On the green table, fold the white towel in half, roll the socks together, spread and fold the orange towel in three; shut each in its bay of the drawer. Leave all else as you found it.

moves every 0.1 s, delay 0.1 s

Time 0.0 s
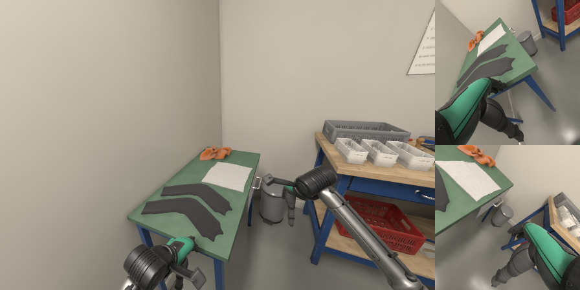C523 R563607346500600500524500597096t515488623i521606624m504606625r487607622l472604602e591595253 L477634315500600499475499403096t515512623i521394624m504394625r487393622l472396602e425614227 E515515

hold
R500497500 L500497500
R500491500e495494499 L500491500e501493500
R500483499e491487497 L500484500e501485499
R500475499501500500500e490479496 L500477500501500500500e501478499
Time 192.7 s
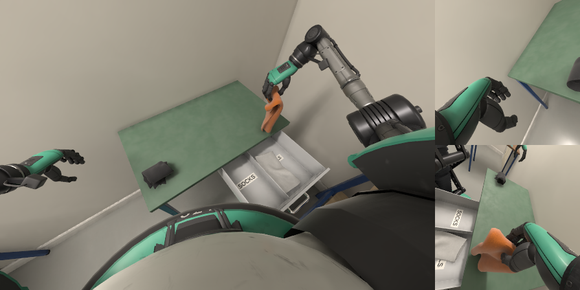C558 R568605374514599501402514488014t514534623i521563625m504563625r487560622l472561609e596562300 L385619296500600508507508401044t515483624i521424625m504423625r488423622l472421609e381519203 E486556

R526496481502517504500
R530503475503516507500
R530509472503515508500t503511497
R526511472503513508500e536485456
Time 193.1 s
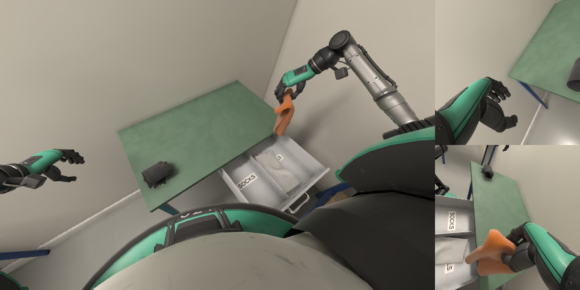C558 R579604366509600502401509513014t513534623i521563625m504563625r487560622l472561609e611563287 L385619296500600508507508401044t515483624i521424625m504423625r488423622l472421609e381519203 E486556

R524512474502512507500e532477459
R522511476502511506500e525478463
R519512477501510506500l500499500e514496465
R519512477501509506500e505515463
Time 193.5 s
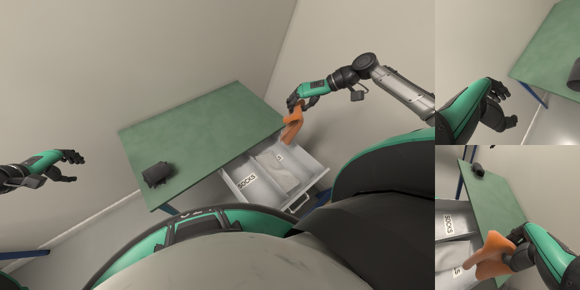C558 R588609356500600505404498529014t512534623i521563625m504563625r487560623l472561609e624555270 L385619296500600508507508401044t515483624i521424625m504423625r488423622l472421609e381519203 E486556

R524515472501511507500e498530456
R530517466502514508500e494533448
R534519462503516509500e490530444
R535519461503517509500
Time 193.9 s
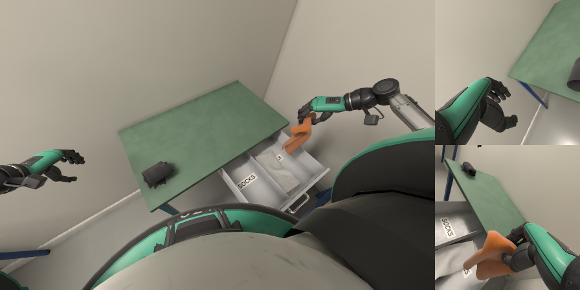C558 R597615344490599509412487545014t512534623i521563625m504563625r487560623l472560609e624565252 L385619296500600508507508401044t515483624i521424625m504423625r488423622l472421609e381519203 E486556

R532520463502517508500
R527521467501516507500
R520520473498516503500
R515518480494516498500
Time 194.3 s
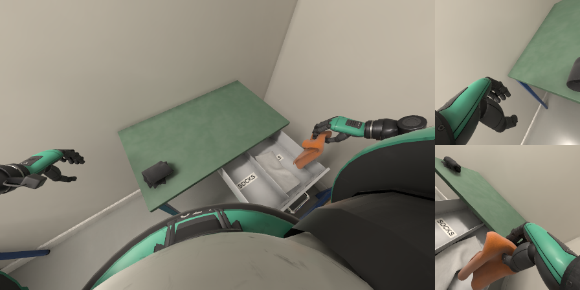C558 R610623330482597516427476564014t512534623i521563625m504563625r487560623l472560609e617574232 L385619296500600508507508401044t515483624i521424625m504423625r488423622l472421609e381519203 E486556

R511516484491516494500
R510516485491516494500e500490482
R509515486491516494500m500496499
R509516486491516494500
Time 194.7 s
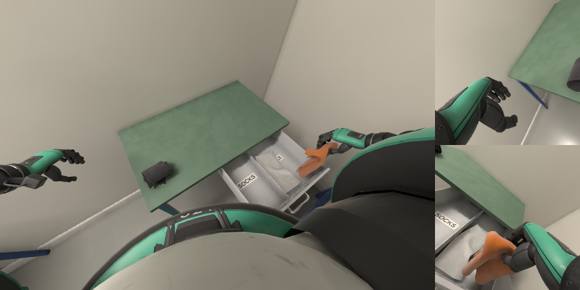C558 R615630323491599508442489581014t512533623i521562625m504563625r487560623l472560609e615573222 L385619296500600508507508401044t515483624i521424625m504423625r488423622l472421609e381519203 E486556

R509517486492516494500e496498488
R509517486492516494500r500498499e490506489
R506511491495512495500t505512497i500494499e491508493
R503504496
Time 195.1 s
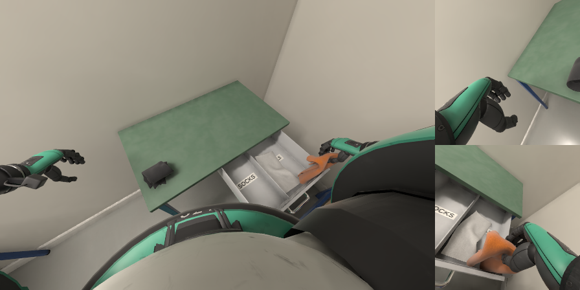C558 R619637317500600497462503592014t512533623i521562625m504562625r487560622l472560609e614572217 L385619296500600508507508401044t515483624i521424625m504423625r488423622l472421609e381519203 E486556

R501501499499501499500m501496499r500498499
R500499500t504513496i500493498r500497499l500499500
Rm500495499
Rt504514496
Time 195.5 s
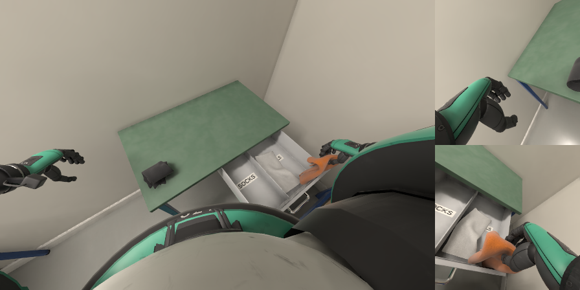C558 R619637316502600496464505593014t512533624i521561625m504562625r487559622l472559609e613573216 L385619296500600508507508401044t515483624i521424625m504423625r488423622l472421609e381519203 E486556

Rl500499500
hold
Ri499493498
hold
Rr501497500
hold
R500500500
R497512504504503501500
R493528510510507503500r500498499
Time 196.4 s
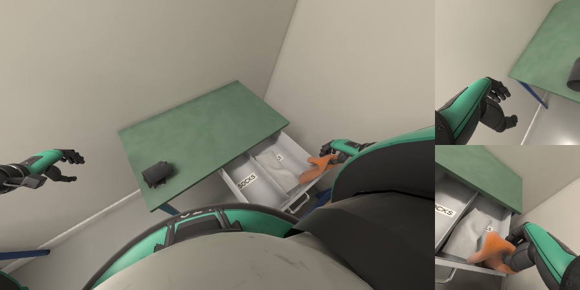C558 R619637316502600496464504593013t512533624i521561625m504561625r488558622l472558609e613573216 L385619296500600508507508401044t515483624i521424625m504423625r488423622l472421609e381519203 E486556

R489532514507504503500
R489525515500497500500
R489516516493491496500
R490511516490488494500l500499500
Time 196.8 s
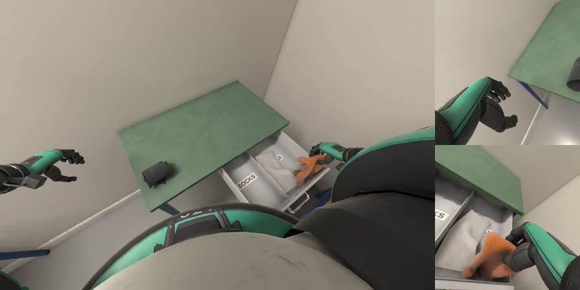C558 R615649322500600501465498594013t512533624i521561625m504562626r487558622l472558609e609579220 L385619296500600508507508401044t515483624i521424625m504423625r488423622l472421609e381519204 E486556

R489509517488487494500
R489510516488487495500
R488513518494489498500t504515496
R485517522502493502500
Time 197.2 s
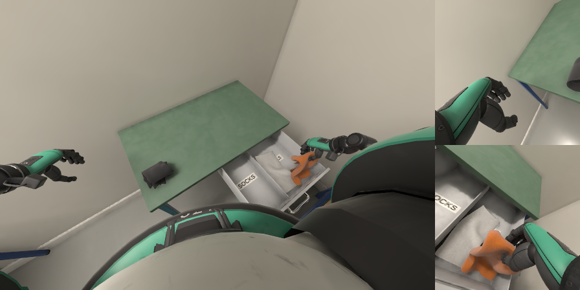C558 R611653328509599486449516584013t513533624i521561625m504561625r487557622l473557609e615578235 L385619296500600508507508401044t515483624i521424625m504423625r488423622l472421609e381519203 E486556

R482522525509498505500
R481526527512502507500m501495499r500498500
R481529527513506508500m501495498
R481531526513509508500i499491498
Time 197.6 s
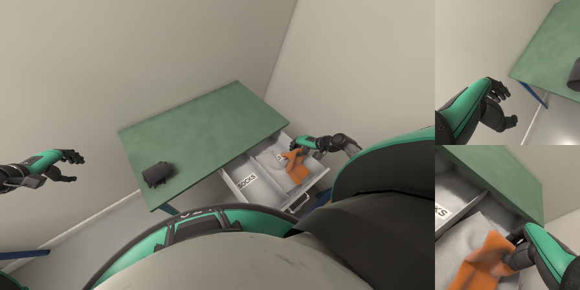C558 R604663339501600498446503584013t514534624i521562625m504562626r487558622l473557609e611584243 L385619296500600508507508401044t515483624i521424625m504423625r488423622l472421609e381519203 E486556

R483534523513509507500r500497499
R485536520513506506500
R489536513505501502500t503515496m500494498l500499500
R495534505495497497500i500490497
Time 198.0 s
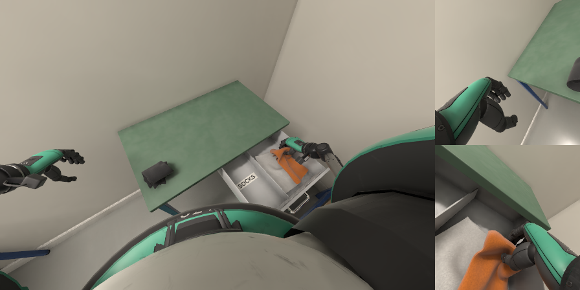C558 R597677349492599514455484588013t513534624i521562626m504562626r487557623l473557609e598594250 L385619296500600508507508401044t515483624i521424625m504423625r488423622l472421609e381519203 E486556

R500523500492496495500
R501511499t503515495m500493497r501496499l500499500
hold
hold
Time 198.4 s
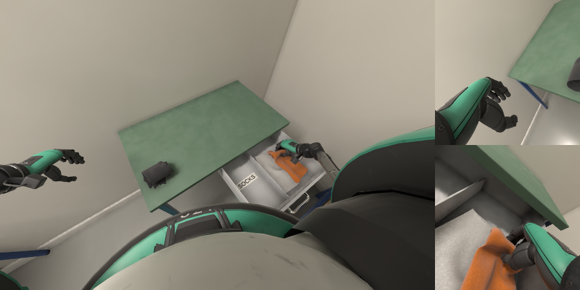C558 R597685350496600506451493587012t514534624i521562626m504561626r487557623l473556609e595595259 L385619296500600508507508401044t515483624i521424625m504423625r488423622l472421609e381519203 E486556

hold
hold
R500504498
R499504499t502508498i499496499m500500499r500504501l498506502
R498504501t501485503i500516502m500517502r499520503l496521503
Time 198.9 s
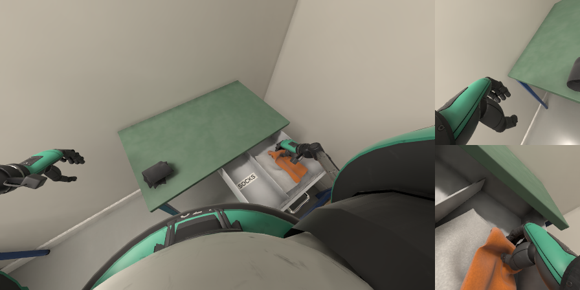C558 R597685350497600507451493587012t514534624i521562626m504561626r487556623l473556609e595595259 L385619296500600508507508401044t515483624i521424625m504423625r488423622l472421609e381519203 E486556

R498503502t501464502i500532501m500531501r500534501l499539497
R497502503t501460499i500535498m500534499r501537498l500532495
R497501504t501464496i500524497l503522493
R497501503t501475494i500510498m500511498r500513497l502510496
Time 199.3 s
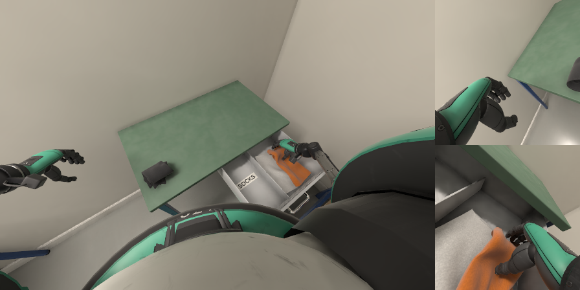C558 R595685351497600506451493587078t514501626i521595627m504594627r488593624l470593608e594595260 L385619296500600508507508401044t515483624i521424625m504423625r488423622l472421609e381519203 E486556

R497501503t501484495
R497500504t501491497
R497500505t501497499
R497501504t501502501
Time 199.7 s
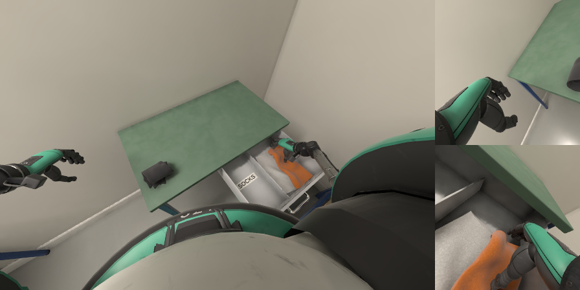C558 R594686353496600506451493587096t515481621i521601626m504600625r487601621l472600604e593595262 L385619296500600508507508401044t515483624i521424625m504423625r488423622l472421609e381519203 E486556

R497502504t501505502
R497502504t501507503
R497502505t500509503
R497502504t500509503
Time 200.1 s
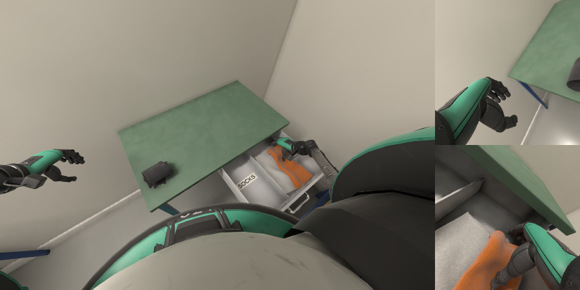C558 R593686355496600506451493587096t516484622i521601626m504600625r487601621l472600604e592595264 L385619296500600508507508401044t515483624i521424625m504423625r488423622l472421609e381519203 E486556

R497501504t500510502
R497501504t500510502
R497501503t501509501
Rt501508501
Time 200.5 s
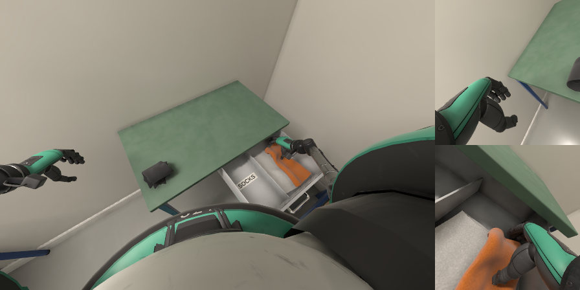C558 R592686356497600506451493587094t515491624i521601626m504600625r487601621l472600604e591595266 L385619296500600508507508401044t515483624i521424625m504423625r488423622l472421609e381519204 E486556

hold
hold
hold
R505485492507501504500t500504501
R510468484511502507500t500508501i500498500m500497500r500497500l500498501
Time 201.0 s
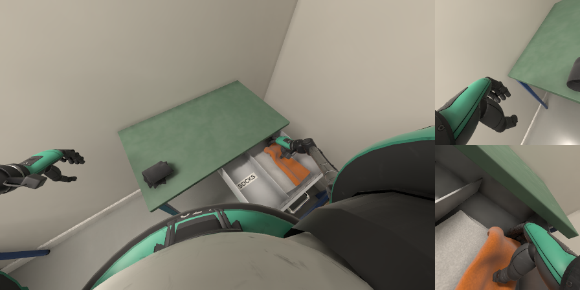C558 R592686357497600506451493587091t515495624i521601626m504600625r487601621l472600604e591595267 L385619296500600508507508401044t515483624i521424625m504423625r488423622l472421609e381519204 E486556

R514456479506500504500t500507500i500492500m500492500r500491500l500494503
R511452479498496498500i500489500m500489500r500494500l500492504
R508450479491493494500t500503500i500496500m500495500r500495500l500497502
R504454480488492493500i500497500m500496500r500496500l500496501
